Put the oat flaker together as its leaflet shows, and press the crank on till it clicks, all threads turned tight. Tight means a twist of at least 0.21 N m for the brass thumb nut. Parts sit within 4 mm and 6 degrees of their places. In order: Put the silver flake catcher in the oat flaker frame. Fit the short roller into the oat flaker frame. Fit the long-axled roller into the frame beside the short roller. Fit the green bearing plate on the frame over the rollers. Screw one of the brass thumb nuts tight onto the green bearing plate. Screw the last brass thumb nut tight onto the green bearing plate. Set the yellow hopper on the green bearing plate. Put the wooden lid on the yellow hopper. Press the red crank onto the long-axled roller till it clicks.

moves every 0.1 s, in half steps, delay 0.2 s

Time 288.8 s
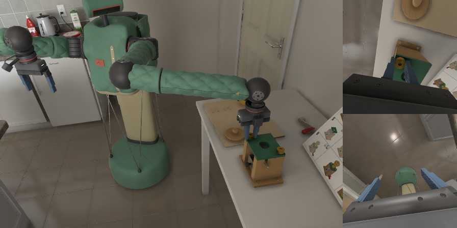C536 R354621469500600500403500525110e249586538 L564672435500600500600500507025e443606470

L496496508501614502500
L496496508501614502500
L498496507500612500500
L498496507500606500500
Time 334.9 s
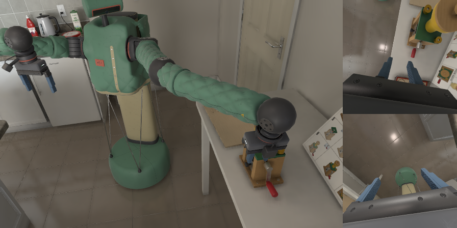C536 R354621469500600500403500525110e249586538 L553648383497596526599499512040e481608473

hold
hold
hold
hold
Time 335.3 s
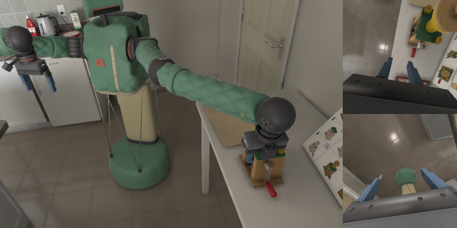C536 R354621469500600500403500525110e249586538 L552648384497597526599500512040e481608473

hold
hold
hold
hold
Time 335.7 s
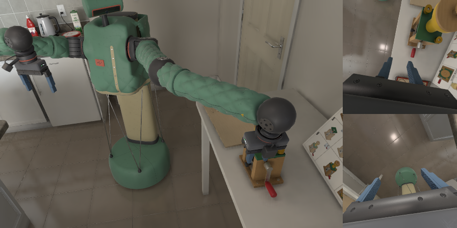C536 R354621469500600500403500525110e249586538 L553648383497597526599500512040e481608473

hold
hold
hold
hold
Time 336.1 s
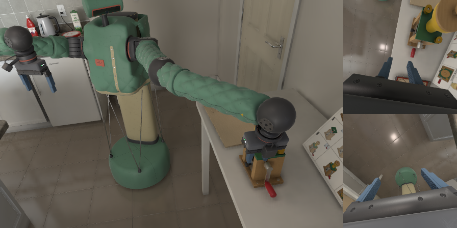C536 R354621469500600500403500525110e249586538 L552648383497597526599500512040e481608473

hold
hold
hold
hold
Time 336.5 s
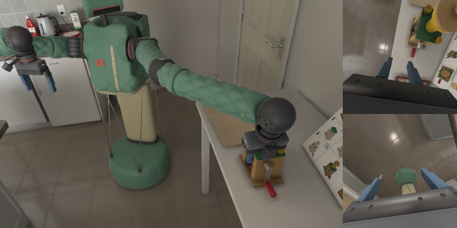C536 R354621469500600500403500525110e249586538 L553648383497597526599500512040e481608473

done
